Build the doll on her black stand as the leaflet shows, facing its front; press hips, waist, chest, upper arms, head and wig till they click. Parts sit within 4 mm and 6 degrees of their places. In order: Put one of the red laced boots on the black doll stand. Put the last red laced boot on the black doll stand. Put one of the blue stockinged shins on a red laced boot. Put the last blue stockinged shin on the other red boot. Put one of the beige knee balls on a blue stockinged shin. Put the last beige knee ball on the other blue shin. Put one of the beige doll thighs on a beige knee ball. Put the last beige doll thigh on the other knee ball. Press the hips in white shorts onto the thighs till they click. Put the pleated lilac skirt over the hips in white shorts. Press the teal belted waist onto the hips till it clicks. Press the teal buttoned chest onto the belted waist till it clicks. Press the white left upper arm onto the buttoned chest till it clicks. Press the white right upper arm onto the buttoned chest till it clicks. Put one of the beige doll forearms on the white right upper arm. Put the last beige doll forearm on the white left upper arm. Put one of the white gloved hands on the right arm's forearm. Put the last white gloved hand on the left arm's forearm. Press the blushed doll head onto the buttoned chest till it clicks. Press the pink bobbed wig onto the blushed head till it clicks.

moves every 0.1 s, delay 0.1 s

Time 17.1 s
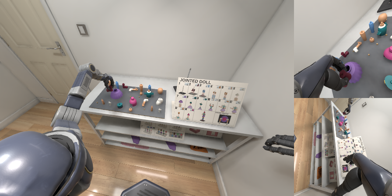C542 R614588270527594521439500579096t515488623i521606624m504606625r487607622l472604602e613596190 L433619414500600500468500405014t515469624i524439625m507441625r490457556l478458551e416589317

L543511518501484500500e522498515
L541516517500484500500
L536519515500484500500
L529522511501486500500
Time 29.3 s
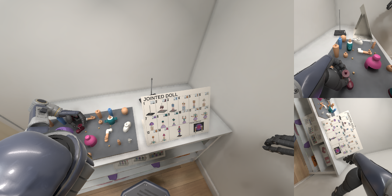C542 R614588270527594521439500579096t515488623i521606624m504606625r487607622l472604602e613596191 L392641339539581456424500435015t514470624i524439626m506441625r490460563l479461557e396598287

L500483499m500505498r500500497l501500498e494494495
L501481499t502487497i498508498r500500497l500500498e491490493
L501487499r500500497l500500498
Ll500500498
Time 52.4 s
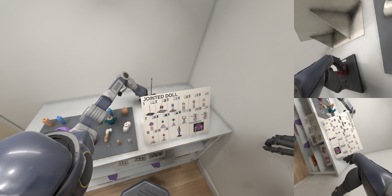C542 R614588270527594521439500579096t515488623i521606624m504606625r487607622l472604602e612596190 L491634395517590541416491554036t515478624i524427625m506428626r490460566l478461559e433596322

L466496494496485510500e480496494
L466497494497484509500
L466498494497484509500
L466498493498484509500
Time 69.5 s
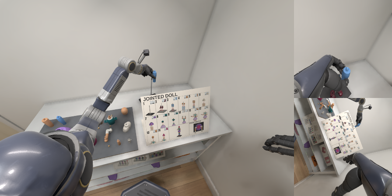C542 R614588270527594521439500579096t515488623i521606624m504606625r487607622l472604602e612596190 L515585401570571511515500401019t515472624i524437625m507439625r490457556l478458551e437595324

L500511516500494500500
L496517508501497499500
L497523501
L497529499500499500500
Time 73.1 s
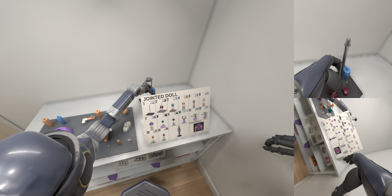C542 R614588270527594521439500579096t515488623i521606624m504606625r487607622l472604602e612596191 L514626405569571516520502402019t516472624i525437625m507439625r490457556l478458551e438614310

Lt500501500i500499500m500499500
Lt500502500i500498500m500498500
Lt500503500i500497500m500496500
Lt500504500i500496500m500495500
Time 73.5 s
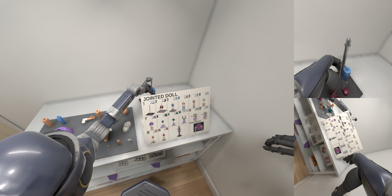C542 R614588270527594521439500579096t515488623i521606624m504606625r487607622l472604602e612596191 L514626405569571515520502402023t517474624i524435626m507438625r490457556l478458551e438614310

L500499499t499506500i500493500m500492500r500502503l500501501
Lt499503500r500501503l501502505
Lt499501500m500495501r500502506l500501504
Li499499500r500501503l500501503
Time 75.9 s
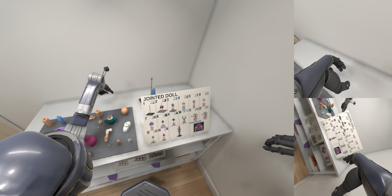C542 R614588270527594521439500579096t515488623i521606624m504606625r487607622l472604602e613596191 L423622399535588531589479459039t515481624i523426626m507426626r490460566l478461559e415608302

L456501473495484504500e490500489
L458501471495484504500e490501489
L459500469495485503500e491501488
L460499467495485503500e491501487
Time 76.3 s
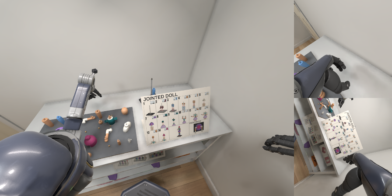C542 R614588270527594521439500579096t515488623i521606624m504606625r487607622l472604602e613596191 L403622387523592531597482482039t515481624i523426626m507426626r490460566l478461559e410609297

L461498465495484504500e491501487
L462499464495484504500e492501487
L463499464495484504500e492501487
L464498463495483505500e493500487
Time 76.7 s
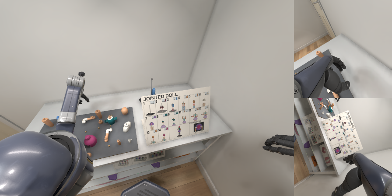C542 R614588270527594521439500579096t515488623i521606624m504606625r487607622l472604602e613596191 L385622372510595528599487508039t515481624i523426626m507426626r490460566l478461559e407610290

L466498463495483505500e493500488
L468498465495483505500e493499489
L469499468496484504500
L471500474497487504500
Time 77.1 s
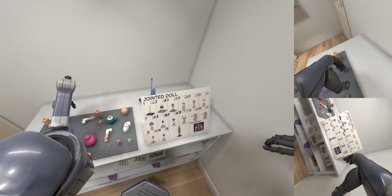C542 R614588270527594521439500579096t515488623i521606624m504606625r487607622l472604602e613596191 L369622356496597523594496534039t515481624i523426626m507426626r490460566l478461559e404609285

L474501480497491503500
L478502487498495502500
L482503492
L490502495
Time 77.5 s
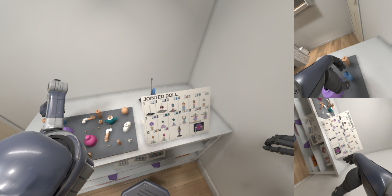C542 R614588270527594521439500579096t515488623i521606624m504606625r487607622l472604602e613596191 L358623349491598518590500545039t515481624i523426626m507426626r490460566l478461559e402609283

hold
L500500499
hold
hold
hold
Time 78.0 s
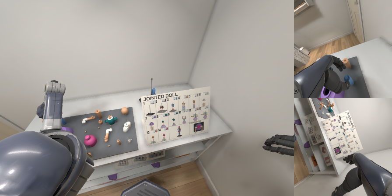C542 R614588270527594521439500579096t515488623i521606624m504606625r487607622l472604602e613596191 L356623348490598518590500544039t515481624i523426626m507426626r490460566l478461559e402609283

hold
hold
L501500499
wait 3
L501508499
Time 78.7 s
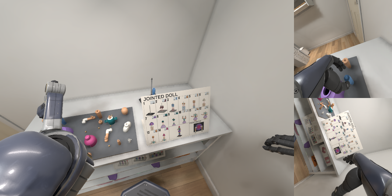C542 R614588270527594521439500579096t515488623i521606624m504606625r487607622l472604602e613596191 L356623348490598518590500544039t515481624i523426626m507426626r490460566l478461559e402609282

L501516499
L500519499e504506495
L500518499e503505495
L500513499
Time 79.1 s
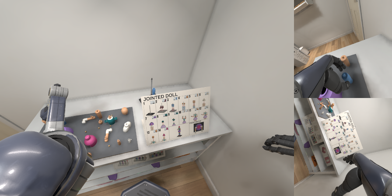C542 R614588270527594521439500579096t515488623i521606624m504606625r487607622l472604602e613596191 L357631348490598518590500544039t515481624i523426626m507426626r490460566l478461559e404612280

L500507499
hold
hold
Lt500495500i500505500m500505500
Li500506500m500506500
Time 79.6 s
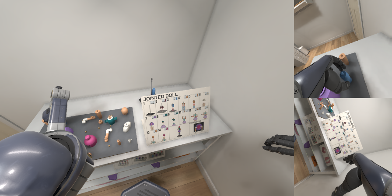C542 R614588270527594521439500579096t515488623i521606624m504606625r487607622l472604602e613596191 L357633348490598518590500544039t515480624i523426626m507426626r490460566l478461559e405613280

Lt500495500i500506500m500506500
Lt500496500i500506500m500506500
Lt500496500i500506500m500506500
Lt499496500i500506500m500506500
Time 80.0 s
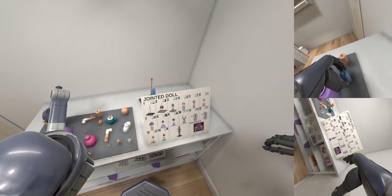C542 R614588270527594521439500579096t515488623i521606624m504606625r487607622l472604602e613596191 L357633348490598518590500544025t516474624i524434626m507434626r490460566l478461559e405613280

Lt499495500i500506500m500506500
Lt499500500i500506500m500501499
Lt500498500i500503500m500503499
Lt501491498i499503499m499505498r500500499
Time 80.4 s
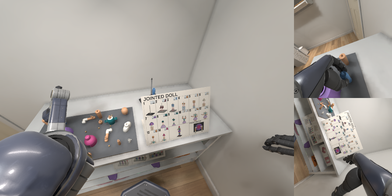C542 R614588270527594521439500579096t515488623i521606624m504606625r487607622l472604602e613596191 L357633348490598519590500544020t515474625i524440626m507437626r490460566l478461559e405613280

Lt502483495i499505497m499508497r500500497l501500498
hold
L500499499t501485496i499507498m500508497r500500497l501499497
L500494499r500500497
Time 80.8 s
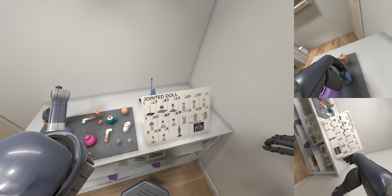C542 R614588270527594521439500579096t515488623i521606624m504606625r487607622l472604602e613596191 L357633348490598518590500544018t516472624i524440625m506438626r490460563l479460557e405613280

L500488499l501500498
L500483500r500500497l500500498
L500481499
L500487499r500499497l500500498
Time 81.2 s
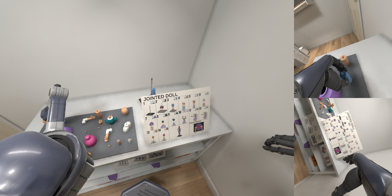C542 R614588270527594521439500579096t515488623i521606624m504606625r487607622l472604602e613596191 L357628348490598519590500544018t516472624i524440626m507438626r490460560l479460554e403611282

hold
Lt500486496r500499498l500499498
hold
L500499499
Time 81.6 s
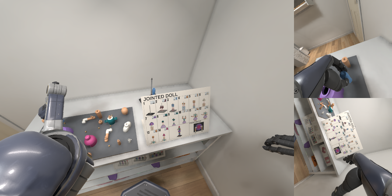C542 R614588270527594521439500579096t515488623i521606624m504606625r487607622l472604602e613596191 L357626348490598518590500544018t516472624i524440626m507438626r490459558l478459552e403610282

R500497499 L500496499r500499499l500499499
R500491499e500491500 L500491499e499490499
R500485499e499485500 L500485499e499483499
R500481499e499481500 L499480499r499499499e500480500
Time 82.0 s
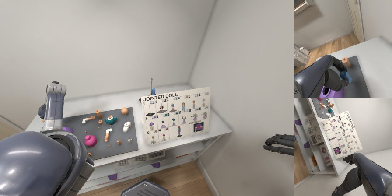C542 R614588270527594521439500579096t515488623i521606624m504606625r487607622l472604602e613595191 L357625348490598518590500544018t515472624i524440626m507438626r490458557l478458551e402609282

R500477498e501478501 L500477499e499479501
R500474499e503475501 L500473499e498477502
R500476499e502477501 L500476499e499479501
R500479499e500480501 L500479499e500480500
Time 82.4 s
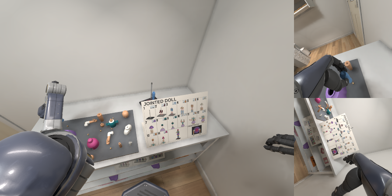C542 R614586270527594521439500579096t515488623i521606624m504606625r487607622l472604602e614593191 L356624348490598519590500544018t515472624i524440626m507438626r489457556l478458551e402608282

R500480499e500480500 L500480499e500480500
R500480499e500480500 L500479499e500480500
R500481499e500481500 L500480499e500480500
R500481499e500481500 L500480499e500480500
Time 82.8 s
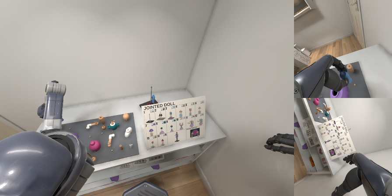C542 R614586270527594521439500579096t515488623i521606624m504606625r487607622l472604602e614593191 L356624348490598519590500544018t515472624i524440626m507438626r489457556l478458551e402608282

R500480499e500480500 L500479499e500480500
R500479499e500480500 L500479499e500480500
R500480499e500480500 L500480499e500480500
R500481499e499481500 L500481499e501481500
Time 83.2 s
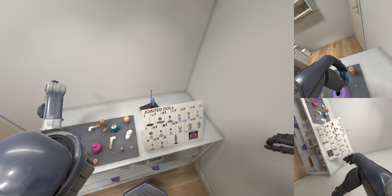C542 R614586270527594521439500579096t515488623i521606624m504606625r487607622l472604602e614593191 L357624348490598519590500544018t515472624i524440626m507438626r489457556l478458551e402608282

R500480498e500480500 L500479499e501480500
R500479498e500480500 L500479499e500480500
R500480499e500480500 L500480499e500480500
R500482499e499482500 L500482498e501481499
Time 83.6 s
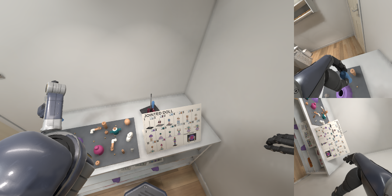C542 R614587270527594521439500579096t515488623i521606624m504606625r487607622l472604602e614593191 L356624348490598519590500544018t515472624i524440626m507438626r489457556l478458551e402608282

R500486499e497486499 L500486498e502483498
R500492498e497491499 L500491499e501489499
hold
hold
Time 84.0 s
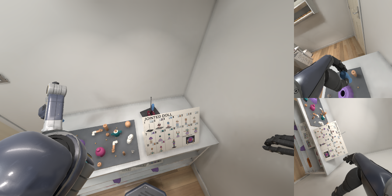C542 R614589270527594521439500579096t515488623i521606624m504606625r487607622l472604602e613596191 L356626348490598518590500544018t515472624i524440626m507438626r489457556l478458551e403610282

hold
hold
L512499503
L524501508500501500500
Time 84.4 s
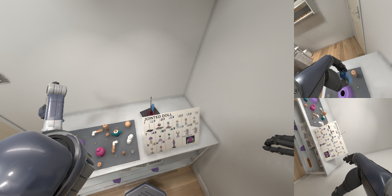C542 R614588270527594521439500579096t515488623i521606624m504606625r487607622l472604602e613596191 L359626349490598519590500544018t515472624i524440626m507438626r489457556l478458551e403610282

L535504512500505500500
L541505514500510500500
L544506514500515500500e510510499
L545507515500517500500e509509498
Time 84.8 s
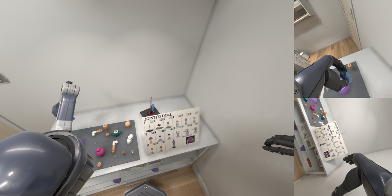C542 R614588270527594521439500579096t515488623i521606624m504606625r487607622l472604602e613596190 L376628354493598520595501531018t515472624i524440626m507438626r489457556l478458551e408614283

L545508515500518499500t500485496i499508497
R500499499 L545508515500519499500t499486496
L545508516500519500500
L545508516500519500500
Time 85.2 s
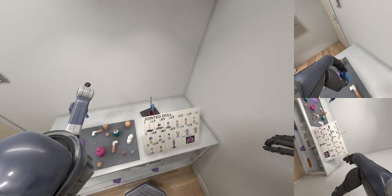C542 R614588270527594521439500579096t515488623i521606624m504606625r487607622l472604602e613596191 L396632362498598521600501503018t514472624i524441625m507438626r489457556l478458551e413619283

L544509515500518500500e507504503
L544509515500518500500t502485497i498506498e505502504
L544509516500518499500
L544508516500518499500
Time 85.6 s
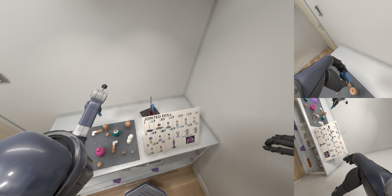C542 R614588270527594521439500579096t515488623i521606624m504606625r487607622l472604602e613596191 L417636369504598520597501475018t514473625i524441625m507438626r489457556l478458551e416620285

L544508516500519500500
L545509516501519500500e506500508
L545510515501518500500i499507497e505499510
L544509515500518500500t502484495e506498512
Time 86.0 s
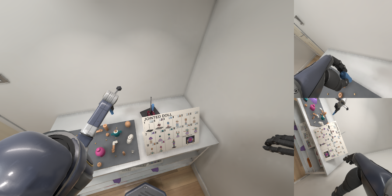C542 R614588270527594521439500579096t515488623i521606624m504606625r487607622l472604602e613596191 L437641376509598518586501449018t514473625i524441625m507438626r489457556l478458551e419620289

L543509516500519499500t502482495i499508497m499509497e507497513
L544509516501519499500t502481494i498509497e507496514
L544510516501518500500t502480494m499510496
L544510516500518500500
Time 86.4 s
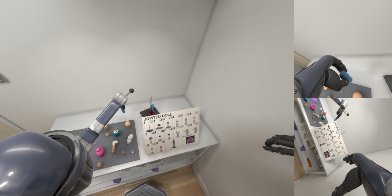C542 R614588270527594521439500579096t515488623i521606624m504606625r487607622l472604602e613596191 L457645383514598514568501427017t515472625i524441625m506438626r489457556l478458551e423619295

L544510516500518500500
L544510516501518500500
L544511516501519499500e511491519
L544511516500519499500e512489521
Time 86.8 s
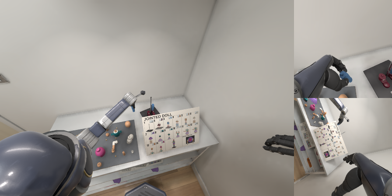C542 R614588270527594521439500579096t515488623i521606624m504606625r487607622l472604602e612596190 L478651390517598510545501411017t515472625i523440625m506438626r489457556l478458551e428616303

L543511517501518500500e515489521
L543512516501517500500e519490520
L539512514501511499500e522491518
L533511512501505499500e523492516
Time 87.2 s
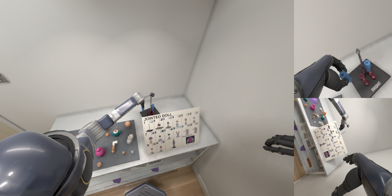C542 R614588270527594521439500579096t515488623i521606624m504606625r487607622l472604602e612596190 L497657396519598505522501403017t515472625i523440625m506438626r489457556l478458551e436611312

L524510509
L515509506
L506505503
L501501500t501486497i499508498m500508497
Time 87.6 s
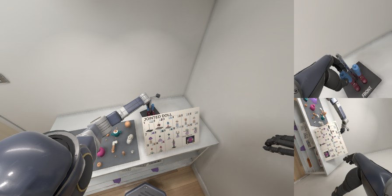C542 R614588270527594521439500579096t515488623i521606624m504606625r487607622l472604602e612596190 L505661399519598506521502402017t515472625i523440625m506438626r489457556l478458551e442609316

hold
Lt501486496
hold
hold
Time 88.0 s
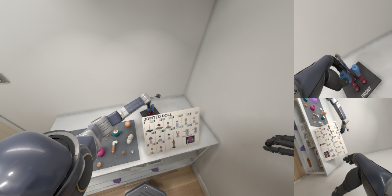C542 R614588270527594521439500579096t515488623i521606624m504606625r487607622l472604602e612596190 L505661399519598506521502402018t515472625i524441626m506438626r489457556l478458551e443610316

hold
hold
L498499499
hold
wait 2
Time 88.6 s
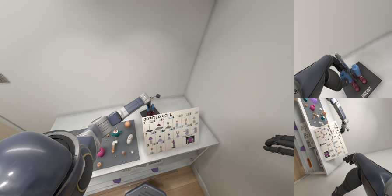C542 R614588270527594521439500579096t515488623i521606624m504606625r487607622l472604602e612596190 L505661399519598506521502402018t515472625i524441626m506438626r489457556l478458551e442610315

L499502500499500500500
L499505500
L499507500
L499508500
L499508499
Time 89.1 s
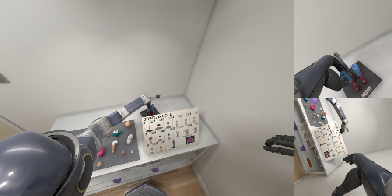C542 R614588270527594521439500579096t515488623i521606624m504606625r487607622l472604602e612596190 L505663400519598505521501402018t515472625i524441626m506438626r489457556l478458551e443610315

L499507499
L499504499
L499501499
hold
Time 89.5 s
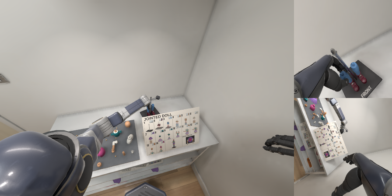C542 R614588270527594521439500579096t515488623i521606624m504606625r487607622l472604602e612596190 L505666400519598505521501402018t515472625i524441626m506438626r489457556l478458551e444611315

Lt502483496i498508497m500508497
L499501499499500500500t501487497i499506498m500507498
Lt500496499i500502499m500502499
Lt500501500i500499500m500499500
Lt500502500i500498500m500498500
Lt500503500i500497500m500496500
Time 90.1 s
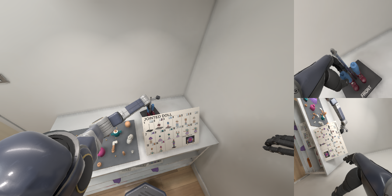C542 R614588270527594521439500579096t515488623i521606624m504606625r487607622l472604602e612596190 L505666400519598504521500402020t515474625i524440626m506438626r489457556l478458551e444610315

Lt500504500i500496500m500495500
Lt500508500i500488500m500490500r500500503l501502503
Lt500504500m500492500r500501504l500501503
Lt500501500i500493500m500495499r501502507l501502505
